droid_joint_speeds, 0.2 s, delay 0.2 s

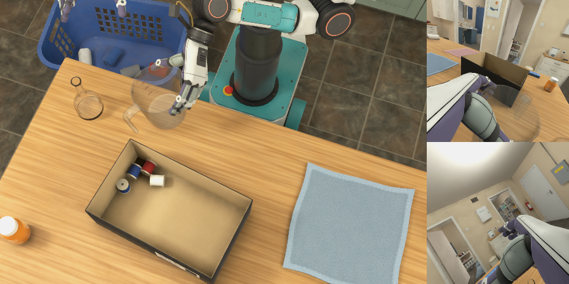R joints -7 0 17 143 17 -42 63, 463 -252 326, 86 50 -12, 51 -81 30, 93, tips 15 -10 122, 21 103 119, 4 105 123, -13 105 119, -28 101 98. L joints 21 5 -54 110 -26 -78 114, 497 -102 133, 52 -58 -63, -75 -66 0, 93, tips 16 18 120, 22 -108 116, 4 -102 123, -12 -97 120, -28 -97 101. Torso joints 524. Camera 988 208 1236, -34 -14 -93, -34 94 -1

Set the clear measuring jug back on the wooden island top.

[-0.01, -0.01, 0.00, 0.01, -0.01, 0.00, 0.00, 0.00, 0.000, 0.000, 0.000, 0.000, 0.000, 0.000, 0.000, 0.000, 0.000, 0.000, 0.000, 0.000, 0.000, 0.000, 0.000, -0.01, 0.00, 0.00, 0.01, 0.00, 0.00, 0.00, 0.00, 0.000, 0.000, 0.000, 0.000, 0.000, 0.000, 0.000, 0.000, 0.000, 0.000, 0.000, 0.000, 0.000, 0.000, 0.000, 0.000]
